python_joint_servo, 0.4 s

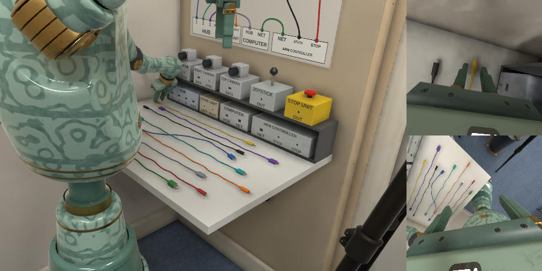R joints 132 10 -105 102 154 -91 110, 349 13 451, 0 0 -100, 0 -100 0, 110. L joints 10 40 38 43 19 -81 107, 188 773 26, -27 42 -87, 79 61 5, 29. Torso joints 439. Base. Camera 205 -860 611, 11 90 -43, 99 -10 4
right.servo_j([2.302, 0.167, -1.841, 1.777, 2.688, -1.596, 1.912])
right.gripper.move(0.110)
left.servo_j([0.180, 0.692, 0.664, 0.759, 0.327, -1.414, 1.866])
left.gripper.move(0.029)
torso.move(0.439)
base.move(0.000, 0.000, 0.000)

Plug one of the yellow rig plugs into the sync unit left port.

left.servo_j([0.207, 0.708, 0.633, 0.677, 0.308, -1.342, 1.854])
